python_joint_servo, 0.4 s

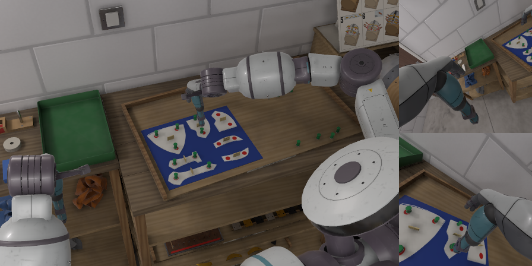R joints 146 22 -113 88 71 -68 82, 896 -3 83, 1 -1 -100, 98 -18 2, 111, tips 22 -7 153, 33 123 155, 9 126 154. L joints 44 86 34 111 89 -95 19, 561 563 310, 0 0 -100, -100 0 0, 119, tips 21 14 152, 30 -130 154, 6 -130 154. Torso joints 292. Base. Camera -179 544 1221, 61 -32 -72, -45 -89 1
right.servo_j([2.545, 0.382, -1.965, 1.534, 1.239, -1.181, 1.435])
right.gripper.move(0.111)
right.move_thumb(0.022, -0.007, 0.153)
right.move_index(0.033, 0.123, 0.155)
right.move_middle(0.009, 0.126, 0.154)
left.servo_j([0.762, 1.506, 0.585, 1.931, 1.546, -1.665, 0.325])
left.gripper.move(0.119)
left.move_thumb(0.021, 0.014, 0.152)
left.move_index(0.030, -0.130, 0.154)
left.move_middle(0.006, -0.130, 0.154)
torso.move(0.292)
base.move(0.000, 0.000, 0.000)

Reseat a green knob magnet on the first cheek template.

right.servo_j([2.498, 0.482, -1.922, 1.517, 1.365, -0.870, 0.828])
right.gripper.move(0.078)
right.move_thumb(0.022, 0.011, 0.153)
right.move_index(0.034, 0.106, 0.154)
right.move_middle(0.009, 0.108, 0.154)
left.servo_j([0.762, 1.509, 0.585, 1.928, 1.548, -1.664, 0.325])
torso.move(0.291)
